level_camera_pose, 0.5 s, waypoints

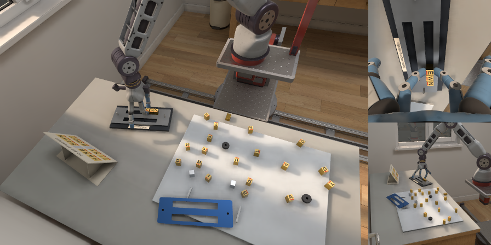R -236 712 583, 0 100 -1, 12 1 99, 126, tips 18 -98 131, 18 104 128, -18 15 149, -18 -15 149. Camera 758, -7 82 57, 100 8 0
R441678396500600499512501599126t500500500i500500500m500500500r500500500

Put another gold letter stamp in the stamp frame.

R442679396i500500501m500504500r500496500
